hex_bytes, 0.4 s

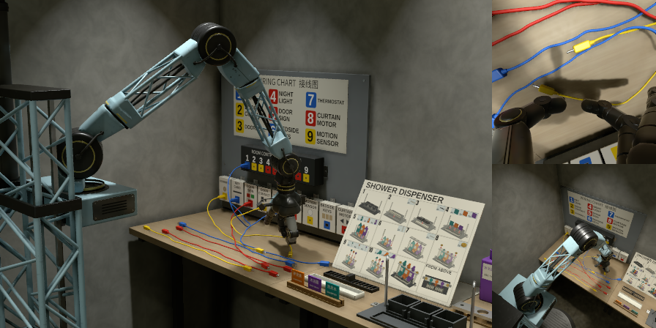R 139 654 2101, 3 99 16, -27 -15 95, 24, tips 0 -25 158, 30 125 156, 0 22 160, -30 125 157. Base. Camera 700, 0 18 98, 100 0 0

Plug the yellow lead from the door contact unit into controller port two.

80479B7EE8488FAC32D7E800800800800800800800800800800800800800800800
